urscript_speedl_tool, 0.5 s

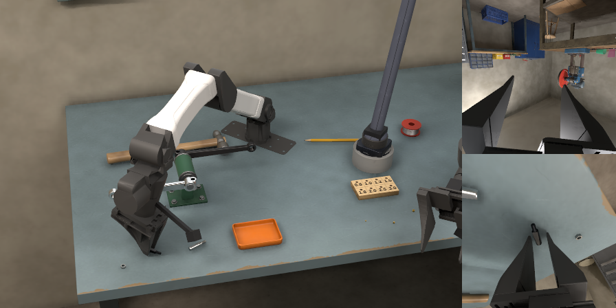R -179 1113 1226, -30 95 6, -42 -8 -90, 24. L 410 1016 1103, -52 31 -80, 79 -19 -59, 75. Camera 1128, 0 58 82, 100 0 0

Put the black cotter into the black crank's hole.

speedl(in_tool([0.000, -0.008, 0.001, 0.02, 0.00, -0.01]), a=5) # right
rq_move(255) # right
speedl(in_tool([0.000, 0.000, 0.000, 0.00, 0.00, 0.00]), a=5) # left
rq_move(0) # left
